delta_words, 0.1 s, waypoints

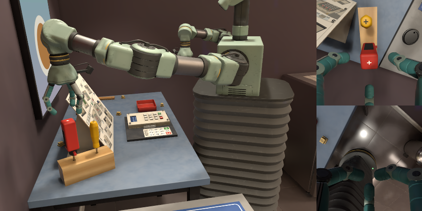R 152 397 1637, 0 100 0, 97 0 23, 20, tips 0 -18 133, 16 9 133, -15 9 133. L -312 315 844, 1 100 1, 87 -1 -49, 75, tips 0 45 147, 40 -23 147, -40 -23 147. Base. Camera 1446, -1 35 94, 100 4 0

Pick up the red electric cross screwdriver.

R right 1 close 1i499499500m501499500 L left 6 down 19 near 3 ccw 2 tipleft 1 open 1t500499500i499500500m500500500 B500501499
